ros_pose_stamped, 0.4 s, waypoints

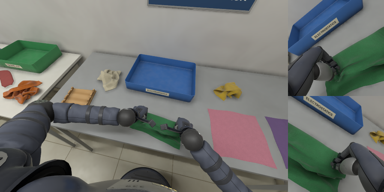R 391 -112 31, 2 11 -99, 98 -18 0, 0, tips 13 46 124, 21 51 126, 3 47 126, -12 47 122, -28 49 110. L 422 64 30, -2 -12 -99, -98 18 0, 0, tips 13 -46 123, 16 -54 126, 4 -50 125, -13 -47 122, -28 -49 110. Base. Head 10 52. Camera 124 13 641, 60 11 -79, 17 -98 0
right_pose: {position: {x: 0.3914, y: -0.1125, z: 0.0308}, orientation: {x: -0.767, y: -0.639, z: -0.044, w: 0.036}}
right_gripper: {position: 0.0000}
right_thumb: {thumb_x: 0.0133, thumb_y: 0.0464, thumb_z: 0.1243}
right_index: {index_x: 0.0211, index_y: 0.0511, index_z: 0.1259}
right_middle: {middle_x: 0.0030, middle_y: 0.0472, middle_z: 0.1256}
right_ring: {ring_x: -0.0125, ring_y: 0.0472, ring_z: 0.1215}
right_little: {little_x: -0.0277, little_y: 0.0487, little_z: 0.1095}
left_pose: {position: {x: 0.4220, y: 0.0638, z: 0.0299}, orientation: {x: 0.639, y: -0.767, z: 0.038, w: 0.047}}
left_gripper: {position: 0.0000}
left_thumb: {thumb_x: 0.0127, thumb_y: -0.0464, thumb_z: 0.1227}
left_index: {index_x: 0.0164, index_y: -0.0537, index_z: 0.1260}
left_middle: {middle_x: 0.0040, middle_y: -0.0504, middle_z: 0.1247}
left_ring: {ring_x: -0.0127, ring_y: -0.0474, ring_z: 0.1219}
left_little: {little_x: -0.0275, little_y: -0.0493, little_z: 0.1096}
base: {forward: 0.0000, left: 0.0000, turn_left: 0.000}
head: {pan: 0.175, tilt: 0.909}

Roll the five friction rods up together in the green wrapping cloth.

right_pose: {position: {x: 0.3913, y: -0.1124, z: 0.0291}, orientation: {x: -0.767, y: -0.639, z: -0.043, w: 0.036}}
right_thumb: {thumb_x: 0.0180, thumb_y: 0.0751, thumb_z: 0.1109}
right_index: {index_x: 0.0192, index_y: 0.0318, index_z: 0.1178}
right_middle: {middle_x: 0.0048, middle_y: 0.0388, middle_z: 0.1209}
right_little: {little_x: -0.0276, little_y: 0.0486, little_z: 0.1095}
left_pose: {position: {x: 0.4223, y: 0.0632, z: 0.0251}, orientation: {x: 0.638, y: -0.767, z: 0.038, w: 0.047}}
left_thumb: {thumb_x: 0.0180, thumb_y: -0.0694, thumb_z: 0.1115}
left_index: {index_x: 0.0199, index_y: -0.0354, index_z: 0.1187}
left_middle: {middle_x: 0.0045, middle_y: -0.0439, middle_z: 0.1213}
left_ring: {ring_x: -0.0122, ring_y: -0.0464, ring_z: 0.1218}
left_little: {little_x: -0.0273, little_y: -0.0486, little_z: 0.1095}
base: {forward: 0.0001, left: 0.0000, turn_left: 0.000}
head: {pan: 0.177, tilt: 0.909}
